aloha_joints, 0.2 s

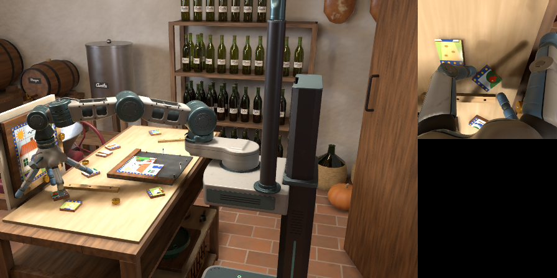R joints 5 -39 67 33 12 83 61, 672 264 874, -4 -6 -100, 78 -63 0, 70, tips 0 -44 158, 124 0 138, 0 45 157, -124 0 138. Torso joints 571. Base. Camera -165 1301 1510, 24 -90 -35, -97 -26 0
[0.080, -0.675, 1.175, 0.575, 0.211, 1.455, 1.068, 0.44, 0.000, -0.044, 0.158, 0.124, 0.000, 0.138, 0.000, 0.045, 0.157, -0.124, 0.000, 0.138, 0.571, 0.000, 0.000, 0.000]

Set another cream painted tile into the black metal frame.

[0.134, -0.735, 1.247, 0.523, 0.170, 1.434, 1.123, 0.38, 0.000, -0.039, 0.158, 0.124, 0.000, 0.138, 0.000, 0.040, 0.157, -0.124, 0.000, 0.138, 0.575, 0.000, 0.000, 0.000]
